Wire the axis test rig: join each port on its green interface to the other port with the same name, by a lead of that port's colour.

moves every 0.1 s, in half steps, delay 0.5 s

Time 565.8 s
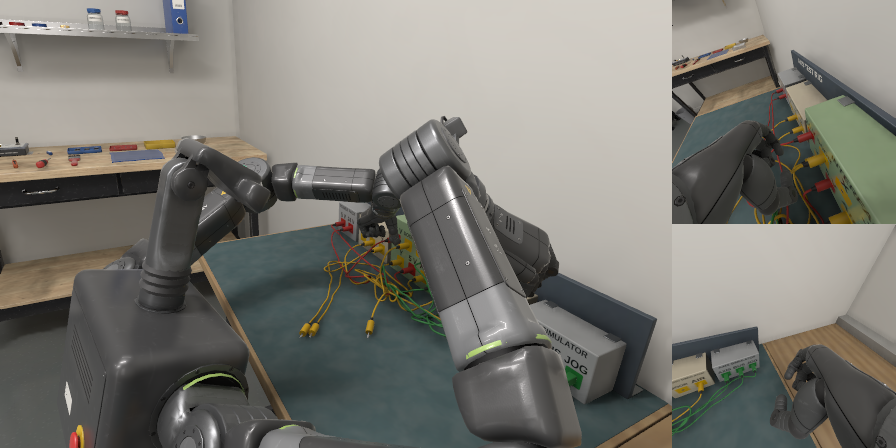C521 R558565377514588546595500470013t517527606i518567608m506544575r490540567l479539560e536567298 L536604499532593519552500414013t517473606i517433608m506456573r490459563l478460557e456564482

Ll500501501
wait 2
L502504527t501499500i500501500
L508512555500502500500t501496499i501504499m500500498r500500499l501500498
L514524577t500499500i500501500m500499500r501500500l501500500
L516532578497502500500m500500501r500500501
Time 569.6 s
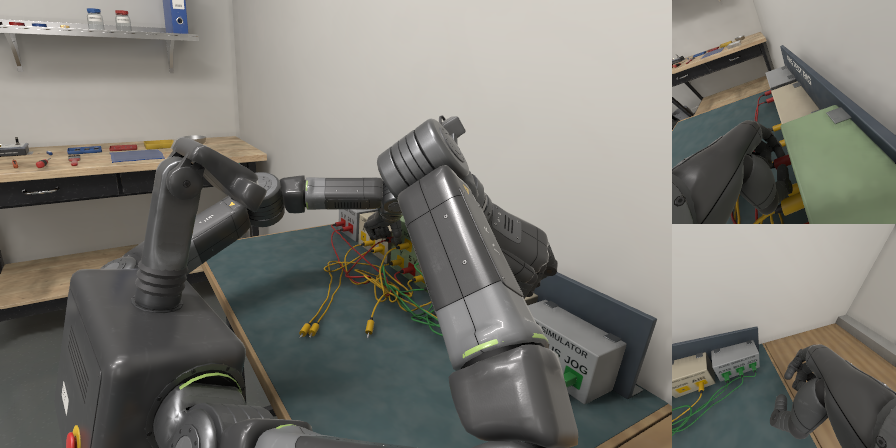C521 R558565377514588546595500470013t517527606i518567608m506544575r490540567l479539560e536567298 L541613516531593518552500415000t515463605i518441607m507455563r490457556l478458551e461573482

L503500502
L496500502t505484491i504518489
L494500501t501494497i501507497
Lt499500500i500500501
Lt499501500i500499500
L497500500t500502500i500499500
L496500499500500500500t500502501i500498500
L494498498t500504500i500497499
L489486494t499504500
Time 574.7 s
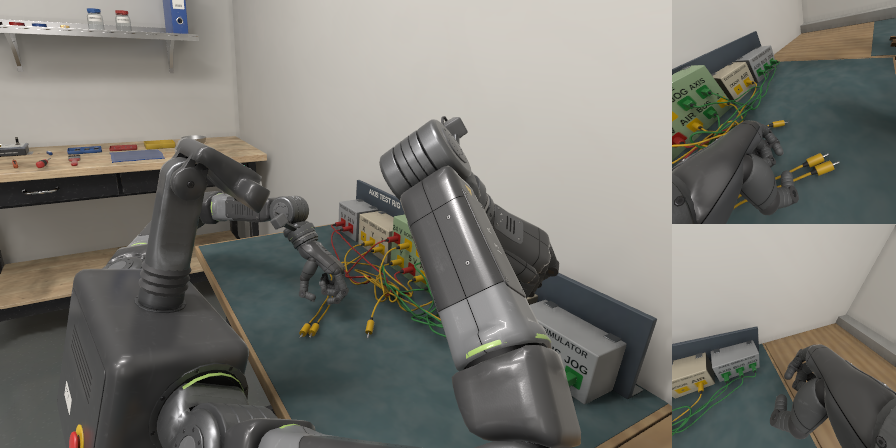C521 R558565377514588546595500470013t517527606i518567608m506544575r490540567l479539560e536567298 L496624455490593464404500526014t517473606i517433607m507457574r490460566l478461559e406590510

L493502477508502506500t500495500i500504500
L488508453520502513500
L484514429536504522500i500505500
L484518422544502529500
L486524426542502527500t500499500i500502500e605428462
L488532443531500522500t500499500e584446464
L490532467517500511500t500502500i500501500
L493530487t501498498i501505498m500500498r500500499l501500499
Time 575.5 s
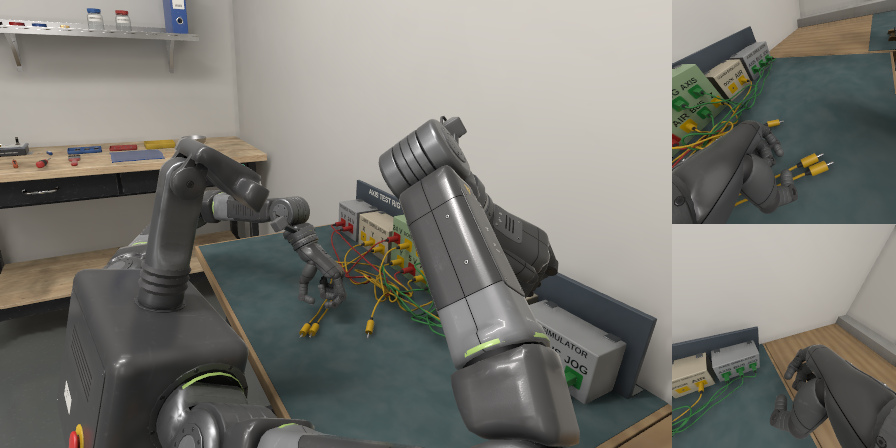C521 R558565377514588545595500470013t517527606i518567608m506544575r490540567l479539560e536567298 L495625451486594469404495527009t517470606i518436607m507457574r490460566l478461559e410587509

L496518502t501500500i500501500m499500500r500499500l501500500
L495510506t500496499i500503499m500500498r500500499l500500499
Lt500493498i501505498m500500497r500500497l500500497
Lt500490496i501508497r500500497
Lt501492497m500500497r500500497l501499497
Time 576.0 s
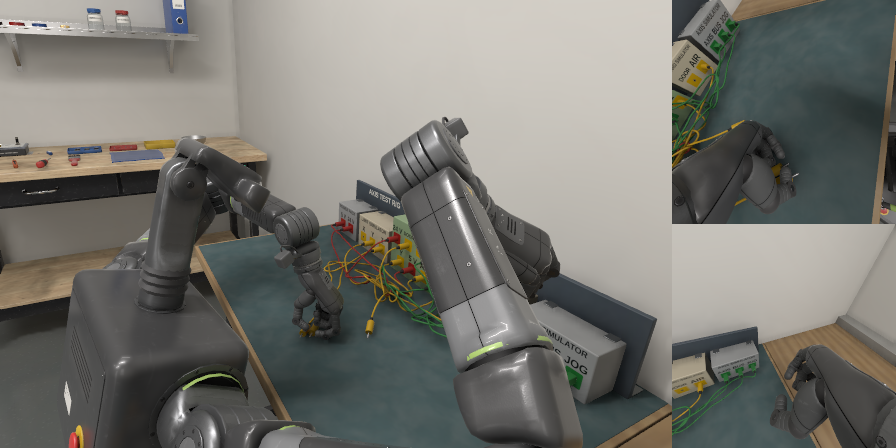C521 R559566377514588546595500470013t517527606i518567608m506544575r490540567l479539560e536568298 L492632437468595497408469523006t517468606i518439608m507457574r490460566l478461559e430574502

Lt501494498i501505499m500500497r500500497l501499498
Lt500495498m500500497l501499498
Lt500495498i500505499m500500497r500500497l500500498
Lt500494498m500500497l500500498
Lt501493497i501506498m500500497r500499497l500500498
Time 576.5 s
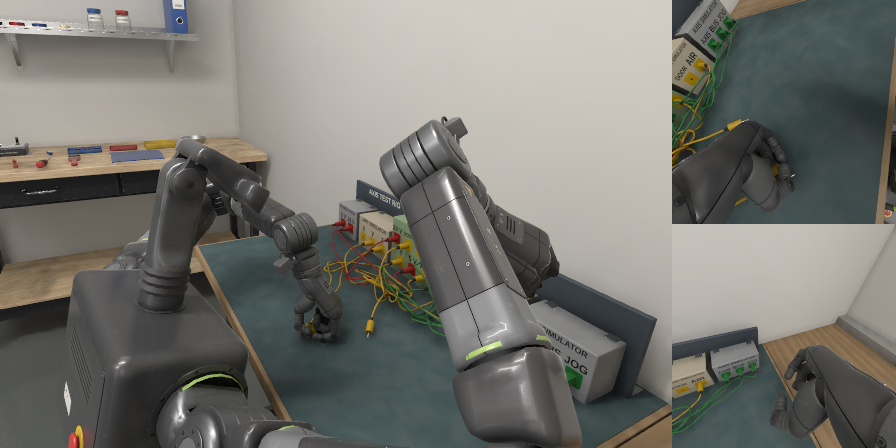C521 R559566377514588546595500470013t517527606i518567608m506544575r490540567l479539560e536567298 L492633437469595497407470523000t518461603i519446604m506457571r490460563l479461557e430575502

Ll500499498
Li501506498m500499498
L495504504500502503500t500492496r499499499l500499499
Li501507497m500499499l500499499
Lm500499499r500499499
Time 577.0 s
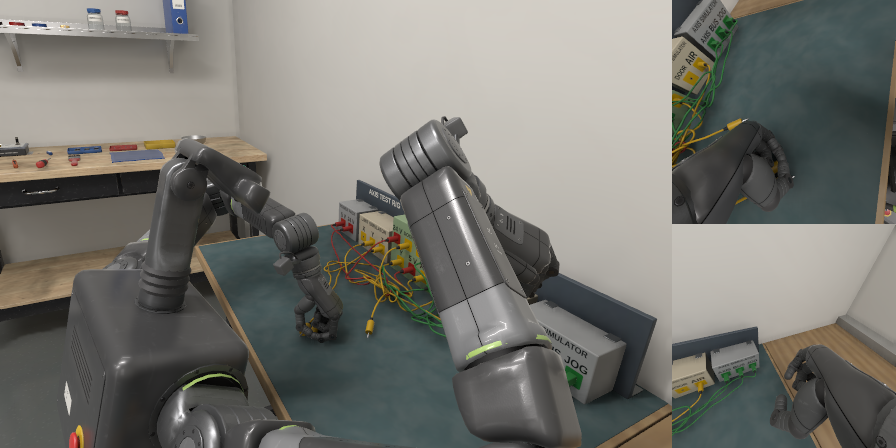C521 R559565377514588546595500470013t517527606i518567608m506544575r490540567l479539560e536567298 L492634437469595497407470523000t518459604i519448605m507457566r490460559l479460553e430575502

Lt501492496r500499499
L494504501r500498499
L492504494
L486502482t501491496
L483500467
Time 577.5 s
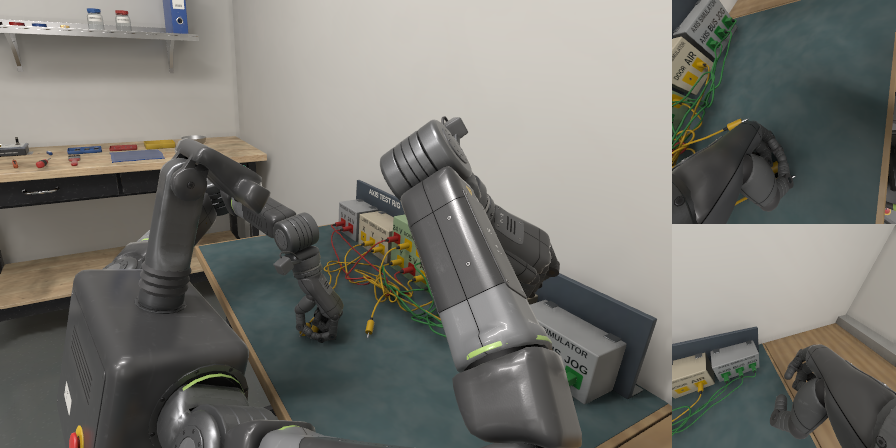C521 R559565377514588546595500470013t517527606i518567608m506544575r490540567l479539560e536567298 L492633437468595497408470523000t518459604i519448605m507456563r490458557l478459551e430575502

L483500457
L484502455t501491495i502508496
L486502459
L489502469t501493496i501506497m500500501r500501501l500500501
Lt500501499i500497500m500502503r500502503l500500503
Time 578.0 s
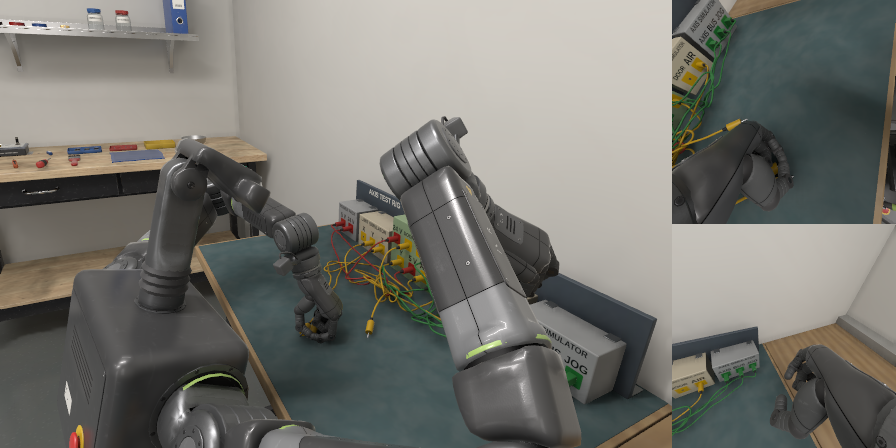C521 R559565377514588546595500470013t517527606i518567608m506544575r490540567l479539560e536567299 L491633436468595497408470523000t518459605i519449606m507455563r490457556l478458551e431575502

Lt499510502i498488501m500500506r500501505l501502507
L496500499t499513502i498484502m500501507r500502505l501502504
Lt500512502i498483503r500501504l500501502
Li498485503m500500502l500500502
Lt500502499i498488502m500500502r500500502
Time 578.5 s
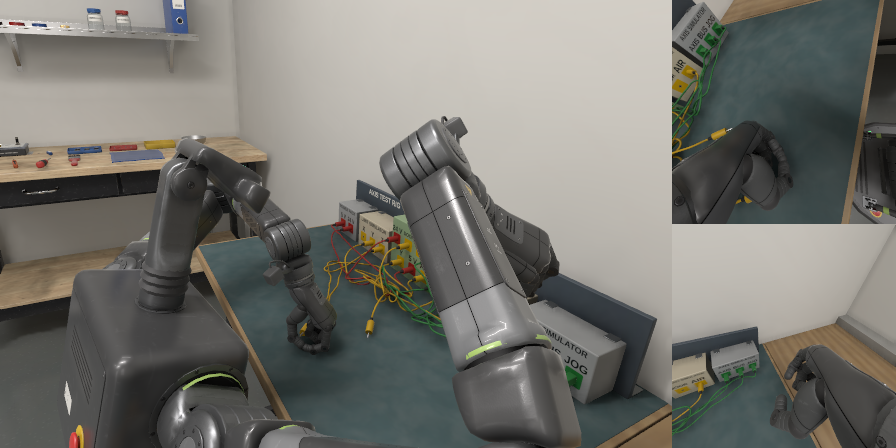C521 R558565377514588546595500470013t517527606i518567608m506544575r490540567l479539560e536567298 L488633427468595497408469523000t518459605i519449606m507455563r490457556l478458551e436572499

Li498489502m500500504r500500502
Li498491503r500500502l500500501
Lr500500502l500500501
L499496502
L499482504499500502500i499493503e491488498
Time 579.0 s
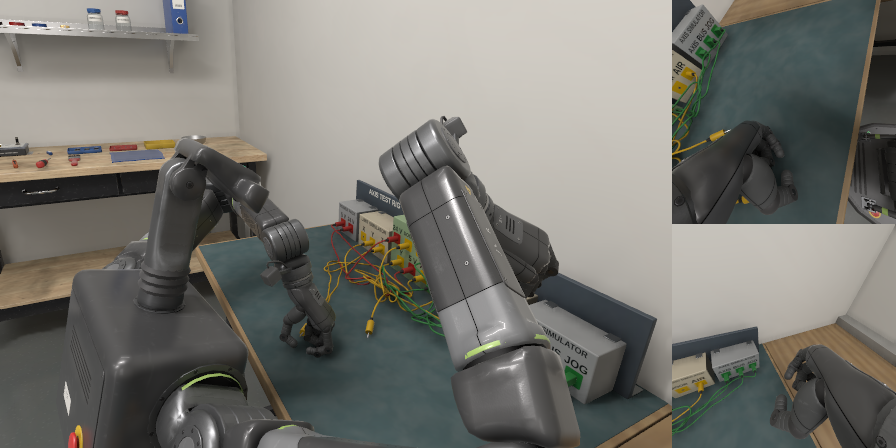C521 R558565377514588546595500470013t517527606i518567608m506544575r490540567l479539560e536567298 L488633426468595497408470523010t517472607i518437606m507456570r490459562l478460556e436572499

L503468520491498495500l501501501
L507458543475496483500i500502500
L510460563461496475500i501506499
L509474573456496471500i501507498
L511486567464496475500
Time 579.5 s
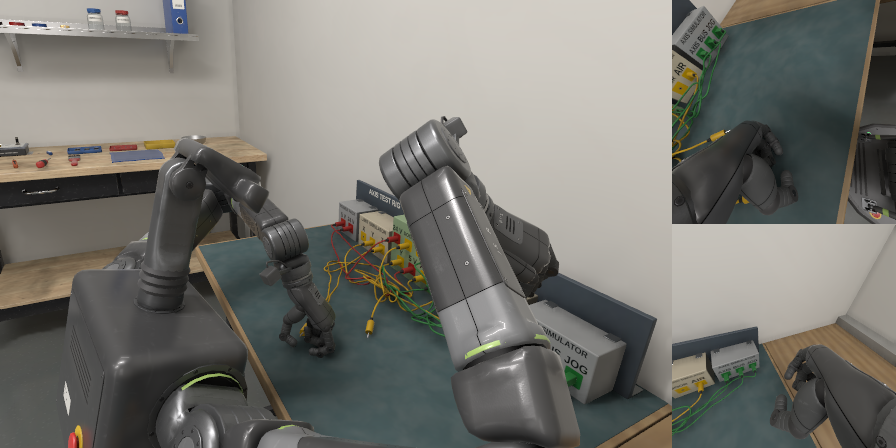C521 R558565377514588546595500470013t517527606i518567608m506544575r490540567l479539560e536567298 L488633426469595497407470523014t517473606i517432607m507456574r490459565l478460559e436572499

L512492553475496480500
L509496535486498489500
hold
hold
hold
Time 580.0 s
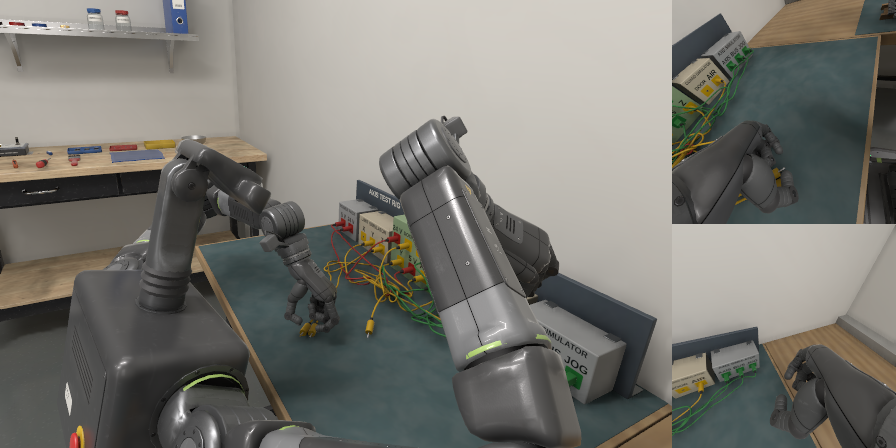C521 R558565377514588546595500470013t517527606i518567608m506544575r490540567l479539560e536567299 L491625436482595476404488526014t517473606i517431608m507456574r490459566l479461560e418581507

hold
hold
hold
hold
hold
hold
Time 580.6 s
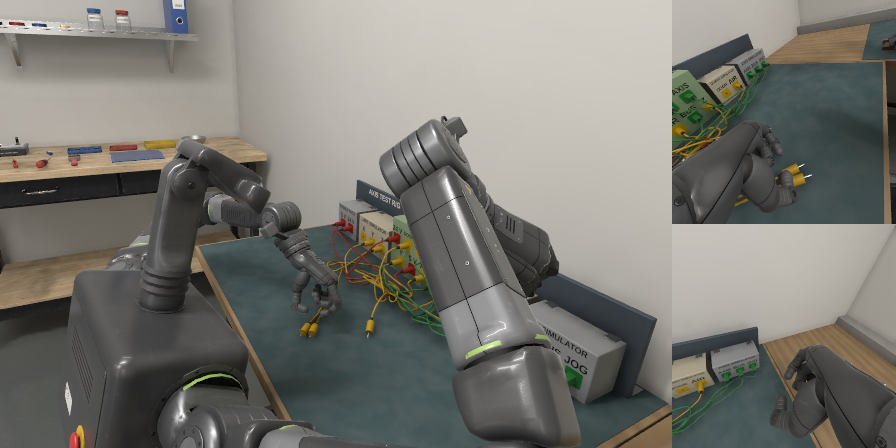C521 R558565377514588546595500470013t517527606i518567608m506544575r490540567l479539560e536568299 L493624443491593464403500525013t517473606i517433607m507456574r490459566l479461560e408589509

L498498499
L500498497
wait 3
L484508485504522488500i500503500e494508501
L469516471508546476500t500498500i500505500e490522503
L462528463512562469500t500498500e491536505
L467534467510562470500t500497500i500504500e498542506
L477538477507544478500t500497500i500502500
L489538489503522490500t500497500
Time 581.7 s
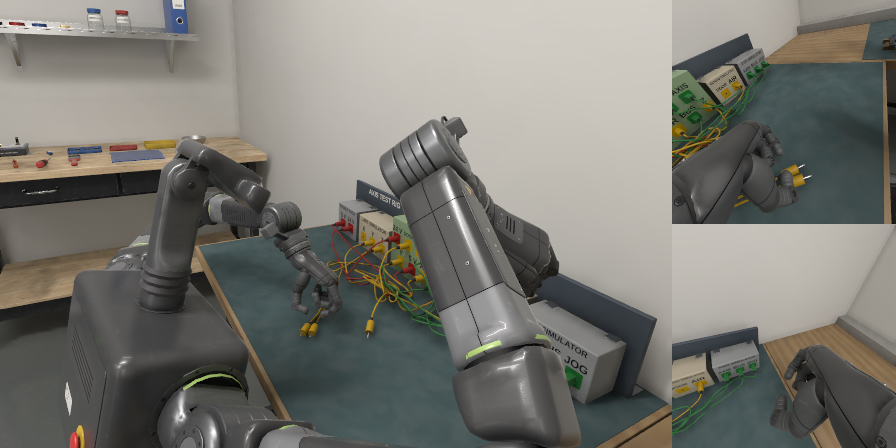C521 R558565377514588546595500470013t517527606i518567608m506544575r490540567l479539560e536568299 L493624443491593464403500525013t517473606i517433607m507456574r490459566l479461560e409589509

L495526496t501500500i500502500
L500512500t501497498i501505498m500500498r500500498l500500498
L499504502500500500500t500497501i500504500m499500500r500500501l500499500
L499504502i501504501r500500501l500500501
Lt499497501i500504501m500500501l500500501
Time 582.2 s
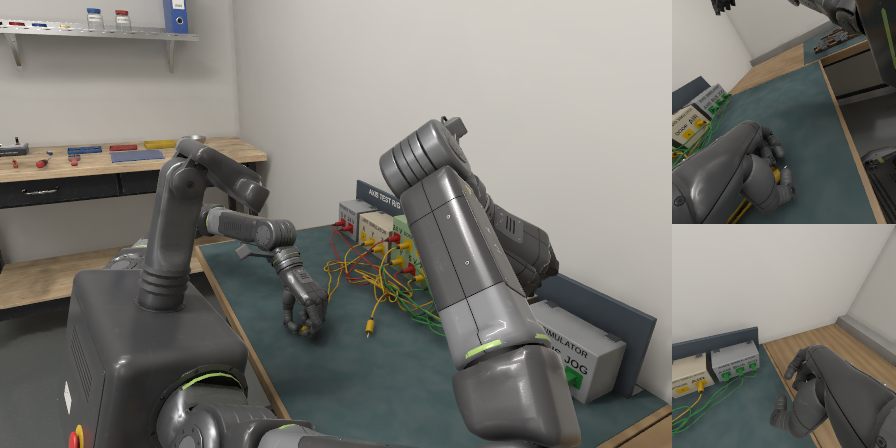C521 R559565377514588546595500470013t517527606i518567608m506544575r490540567l479539560e536567298 L487632436498597474424516563007t517469606i518439608m507456574r490459566l479461560e408596510

Lt499497501i500505500
Li500505499
Lt499498501
Lt499500500
Lt500496498i501506496m500500498r500500497l500500498
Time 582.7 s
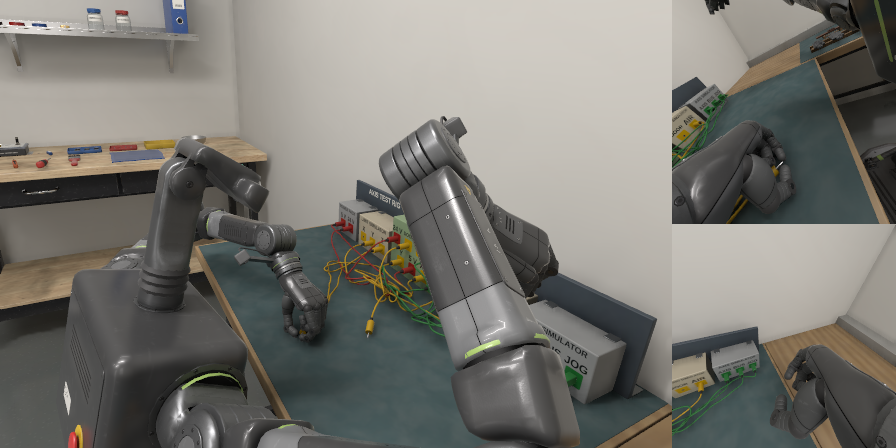C521 R558565377514588546595500470013t517527606i518567608m506544575r490540567l479539560e536567298 L487634436498597474425516564000t518465605i519443608m506456574r490459566l479461560e407598510

L500502500t501493496i502509494m500500497l501500497
Lt501492496i502509494m500500497r500500497
Lt501492497i502508495m500500497r500500497l501499497
Li502508495m500500497r500500497
Lt501492497m500500497r500500497l500500498
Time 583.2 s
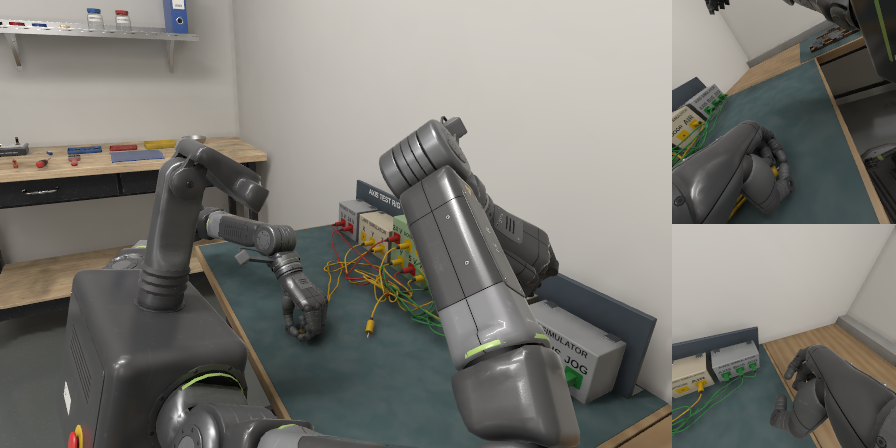C521 R558565377514588546595500470013t517527606i518567608m506544575r490540567l479539560e536567298 L487634436498597474425516564000t518463605i519447608m507456574r490459566l479461560e407598510

L498498499t501493497i502507496r500500499
L498496499t500498499i500500498m500500502r500500502l501500501
L499484502t499503502i499493501r500501503l500501503
L501466506t499510503i498485501r500502503l500502503
L510454520498488506500t500512503i498485501m499500502r500500502l500501502
